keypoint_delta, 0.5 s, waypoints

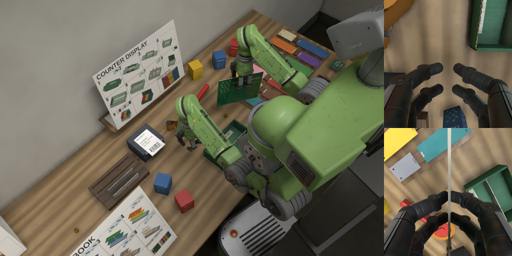R 193 1056 909, 0 100 0, 28 0 -96, 0, tips 18 -4 146, 18 7 145, -18 6 146, -18 -5 146. L -22 1171 691, 0 100 1, 74 1 -67, 14, tips 18 15 146, 18 -15 146, -18 -15 146, -18 14 146. Base. Camera 1272, -1 84 55, 100 1 0

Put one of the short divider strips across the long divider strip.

R499500500501500500501500500t500522487i500469479m500471482r500527484 L325495422504499494498500500t500500500i500499500m500500500r500500500 B500500500
